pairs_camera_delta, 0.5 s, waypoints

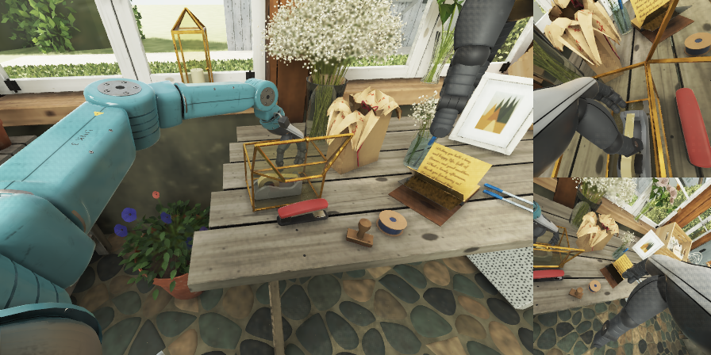R 189 -76 235, 0 78 62, 60 -50 62, 96, tips 15 -12 123, 21 106 124, 4 106 125. L 69 -39 664, -1 91 42, -74 27 -61, 61, tips 15 -9 124, 22 -85 126, 4 -85 126. Camera 1266, 0 -78 -62

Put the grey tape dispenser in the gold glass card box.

R: position x=+0 y=+0 z=+0 | L: position x=+16 y=+27 z=+1 rotation rx=-3.4 ry=+20.3 rz=+12.0 grip=-1 thumb thumb_x=+0 thumb_y=+0 thumb_z=+0 index index_x=+0 index_y=+0 index_z=+0 middle middle_x=+0 middle_y=+0 middle_z=+0
